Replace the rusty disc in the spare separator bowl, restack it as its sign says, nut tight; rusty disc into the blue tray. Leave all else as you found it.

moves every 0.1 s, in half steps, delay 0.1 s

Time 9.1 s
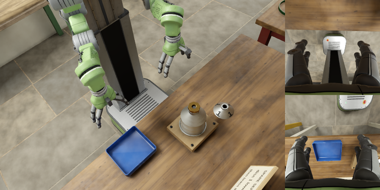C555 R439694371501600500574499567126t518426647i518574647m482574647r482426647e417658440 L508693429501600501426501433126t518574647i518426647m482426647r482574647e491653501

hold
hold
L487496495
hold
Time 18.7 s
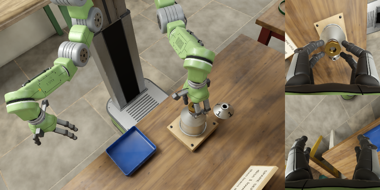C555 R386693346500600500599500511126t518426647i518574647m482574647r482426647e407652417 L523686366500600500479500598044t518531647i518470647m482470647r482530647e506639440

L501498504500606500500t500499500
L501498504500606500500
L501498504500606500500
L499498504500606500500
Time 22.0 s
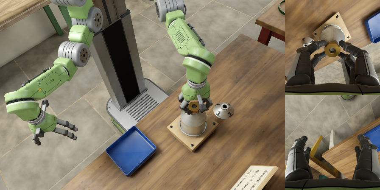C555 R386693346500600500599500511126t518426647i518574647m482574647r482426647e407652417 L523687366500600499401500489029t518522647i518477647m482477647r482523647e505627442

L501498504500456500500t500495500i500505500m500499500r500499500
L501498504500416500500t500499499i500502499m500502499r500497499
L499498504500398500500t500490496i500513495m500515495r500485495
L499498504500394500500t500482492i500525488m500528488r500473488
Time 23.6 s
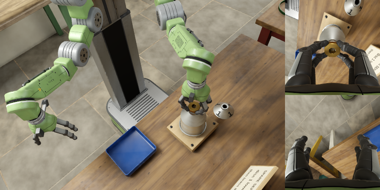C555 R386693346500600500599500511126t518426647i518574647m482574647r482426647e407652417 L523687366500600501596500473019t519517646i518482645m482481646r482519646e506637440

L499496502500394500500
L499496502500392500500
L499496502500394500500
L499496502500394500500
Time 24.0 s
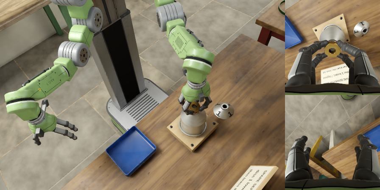C555 R386693346500600500599500511126t518426647i518574647m482574647r482426647e407652417 L523687366500600501587500550019t519517646i518482645m482481646r482519646e506638440

L499494502500394500500
L501494503500394500500
L501496503498394499500
L501494503498394499500
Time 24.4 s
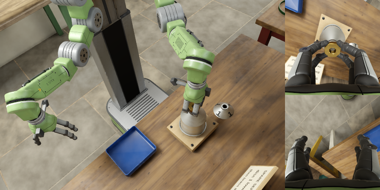C555 R386693346500600500599500511126t518426647i518574647m482574647r482426647e407652417 L523686366500600501527499596019t519517646i518482645m482481646r482519646e506639440

L501494503500394500500
L501496503500392500500
L501494503500392500500
L501494503500400500500
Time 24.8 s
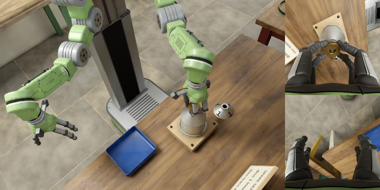C555 R386693346500600500599500511126t518426647i518574647m482574647r482426647e407652417 L523686366500600501451499587019t519517646i518482645m482481646r482519646e506639440

L501496503498438499500
L501496504498476499500
hold
hold
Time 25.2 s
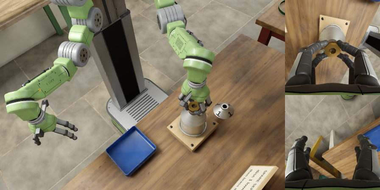C555 R386693346500600500599500511126t518426647i518574647m482574647r482426647e407652417 L523686366500600500421500562019t519517646i518482645m482481646r482519646e506640440

L501494503t499484493i501524489m501525489r501475489
L501492503t500494498i500509497m500509497r500491497
Lt500501500i500499500m500499500r500501500
Lt500501500i500499500m500499500
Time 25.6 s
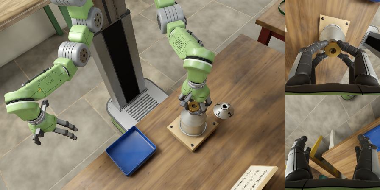C555 R386693346500600500599500511126t518426647i518574647m482574647r482426647e407652417 L523686366500600500422500562022t519519646i518481646m482480646r482521646e506640440

Lt500501500i500498500m500498500r500501500
L499496504500508500500t500501500i500498500m500498500r500501500
L499496504500544500500t499505500i500494500m500495500r500504500
L501498504500584500500t499509500i500492500m500491500r500507500
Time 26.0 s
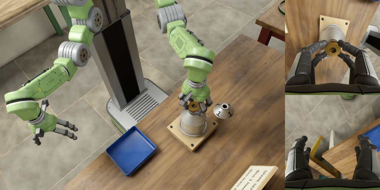C555 R386693346500600500599500511126t518426647i518574647m482574647r482426647e407652417 L523685366500600500431500572028t519522646i518478646m482477646r482524647e506639440

L501500504500602500500m500491500r500507499
L500500506500606500500t500504500m500495500r500504500
L498500506500606500500m500499500r500501500
L499498504500606500500m500501500
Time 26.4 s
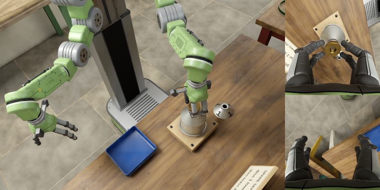C555 R386693346500600500599500511126t518426647i518574647m482574647r482426647e407652417 L523686366500600500500500600042t519529646i518471646m482469646r482530646e506639440

L499498504500606500500
L501498504500606500500m500501500
L501498504500606500500
L501498504500606500500
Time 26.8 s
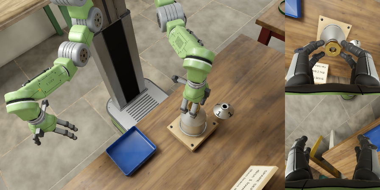C555 R386693346500600500599500511126t518426647i518574647m482574647r482426647e407652417 L523685366500600500571500571042t519529646i518471646m482470646r482529647e506638440

L501498504500606500500
L499498504500606500500
L499498504500606500500
L499498504500606500500
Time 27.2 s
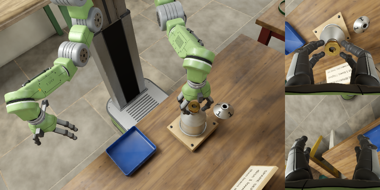C555 R386693346500600500599500511126t518426647i518574647m482574647r482426647e407652417 L523686366500600501600500500042t519529646i518471646m482471646r482529647e506636440

L501498504500606500500
L501498504498606499500
L501498504498606499500
L501498504500606500500
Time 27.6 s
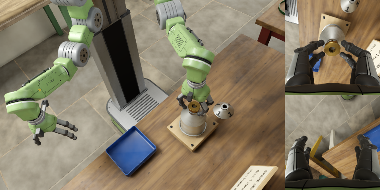C555 R386693346500600500599500511126t518426647i518574647m482574647r482426647e407652417 L523685366501600500571500429042t519529646i518471646m482471646r482529647e505635441

L501498504500606500500
L501498504500606500500
L499498504500606500500
L499498504500606500500
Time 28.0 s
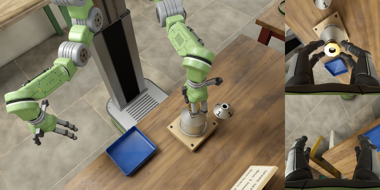C555 R386693346500600500599500511126t518426647i518574647m482574647r482426647e407652417 L523686366500600500500500400042t519529646i518471646m482471646r482529647e505632441

L501498504498606499500
L501498504498606499500
L501498504500606500500
L499498502500606500500
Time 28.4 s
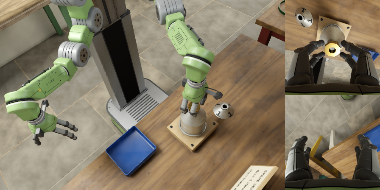C555 R386693346500600500599500511126t518426647i518574647m482574647r482426647e407652417 L523686366500600500429500429042t519529646i518471646m482471646r482529647e505629442

L499498502500606500500
L501498504500600500500e501490498
L501498504500562500500
L501498504499522502500
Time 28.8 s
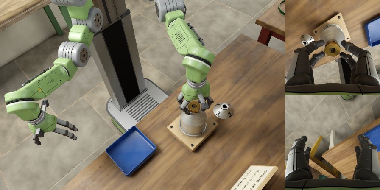C555 R386693346500600500599500511126t518426647i518574647m482574647r482426647e407652417 L523686366500600500401500487042t519529646i518471646m482471646r482529647e505627442

hold
L501498504500500500500
hold
L499498504t500498500i500502500m500502500r500497500
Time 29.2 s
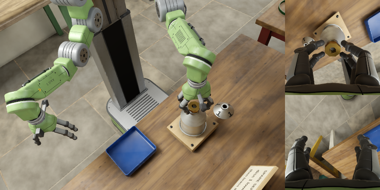C555 R386693346500600500599500511126t518426647i518574647m482574647r482426647e407652417 L523686366500600500401500489042t519529646i518471646m482471646r482529647e505627441

L499500504t500495500i500504500m500505500r500495500
L499502504r500495500
Lt500495500i500504500m500505500r500495500
Lt500495500i500504500m500505500r500495500
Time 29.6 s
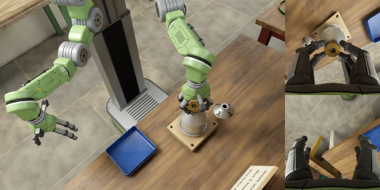C555 R386693346500600500599500511126t518426647i518574647m482574647r482426647e407652417 L523686366500600500401500489033t519524646i518475646m482475646r482524647e505627441

Li500504500r500495500
L501498504498494499500t500496500i500504500m500504500r500495500
L501498504498458499500t500495500i500504501m500499500r500501500
L499498504500418500500t499500500i500499501m500501500r500499500
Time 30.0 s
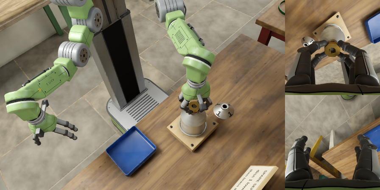C555 R386693346500600500599500511126t518426647i518574647m482574647r482426647e407652417 L523686366500600499403500477025t519520647i518478647m482478647r482521647e505628442

L501498504500396500500t500492497i500512496m500514495r500486495
L501500504500394500500t500483493i500525489m500527489r500473489
L501498504500394500500t500476489i500533483m500534483r500466483
L499496504500392500500m500532485
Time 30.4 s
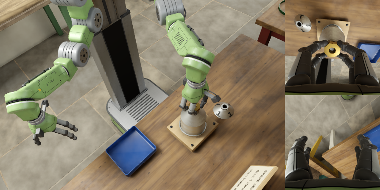C555 R386693346500600500599500511126t518426647i518574647m482574647r482426647e407652417 L523686366500600500446500416021t519518646i518481646m482481646r482518646e505632442

L499496504500392500500t499479490
L499496504500394500500
L499496504500394500500
L499496504500394500500
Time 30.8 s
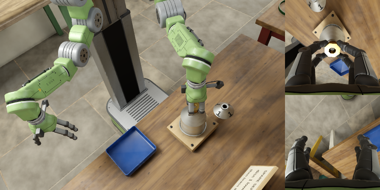C555 R386693346500600500599500511126t518426647i518574647m482574647r482426647e407652417 L523686366500600500522500402020t519517646i518481646m482481646r482518646e505634441

L499496504500394500500
L499496504500392500500
L499496504500394500500
L499496504500394500500
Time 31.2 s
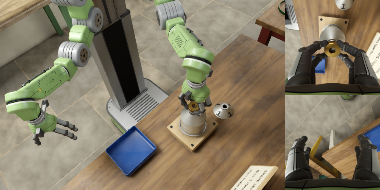C555 R386693346500600500599500511126t518426647i518574647m482574647r482426647e407652417 L523686366500600500584500446020t519517646i518481646m482481645r482518646e505636440

L499496504500394500500
L499496504499394502500
L499496504499394502500
L499496504500394500500
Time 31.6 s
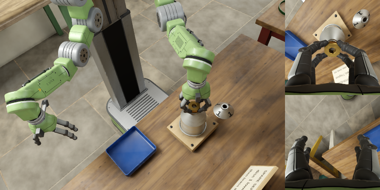C555 R386693346500600500599500511126t518426647i518574647m482574647r482426647e407652417 L523686366500600500598500522020t519517646i518481645m482481645r482518646e506638440

L499496504500394500500
L499496504500392500500
L499496502500394500500
L499496502499394502500
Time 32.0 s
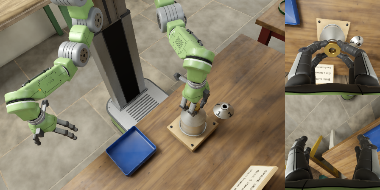C555 R386693346500600500599500511126t518426647i518574647m482574647r482426647e407652417 L523686366500600501554499584020t519517646i518481645m482482645r482518646e506639440

L499496504499394502500
L499496502500394500500
L499496502500394500500
L499494504498392499500
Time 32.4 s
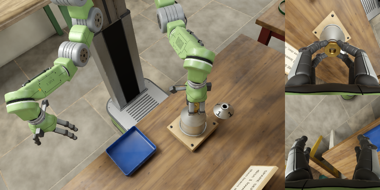C555 R386693346500600500599500511126t518426647i518574647m482574647r482426647e407652417 L523686366500600501479499598020t519517646i518481645m482481645r482518646e506639440

L499496502498392499500
L499496502500400500500
L499494502500438500500
L499496502498478499500
